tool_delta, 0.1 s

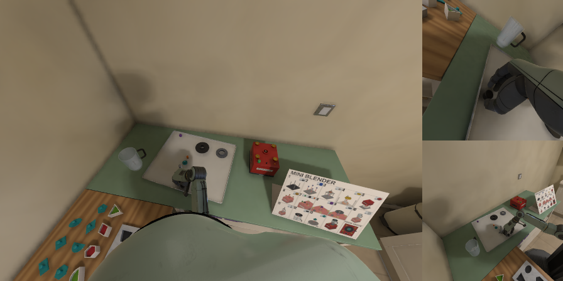R -182 855 368, 0 100 0, -87 0 50, 32, tips 19 30 148, 31 82 150, 8 81 150, -14 48 80. Base. Head -29 49. Camera 893, 0 76 65, 100 0 0

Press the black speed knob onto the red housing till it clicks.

R500500510500500500501t500501500i500500500r500500500 B500500500
